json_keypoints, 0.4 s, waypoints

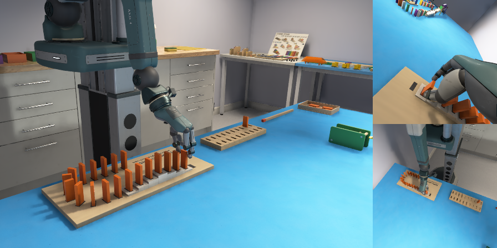R 8 511 69, -12 5 -99, 10 99 4, 18, tips 15 24 125, 15 71 126, 6 44 70. Base. Camera 645 1073 433, -72 -62 -31, -66 75 2
{"arm": {"points": [22.8, 504.6, 187.8, 6.5, 492.1, 68.1, 10.2, 529.7, 69.6], "thumb": [15.1, 24.3, 124.8], "index": [15.3, 70.7, 125.8], "middle": [6.3, 43.6, 69.6]}, "base": [0.0, 0.0, 0.000]}

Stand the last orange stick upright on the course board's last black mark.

{"arm": {"points": [22.6, 504.7, 198.7, 6.5, 492.5, 78.9, 10.2, 529.9, 80.5], "thumb": [15.1, 24.7, 124.7], "index": [15.3, 70.4, 125.7], "middle": [6.3, 43.7, 73.8]}, "base": [0.1, 0.0, 0.000]}
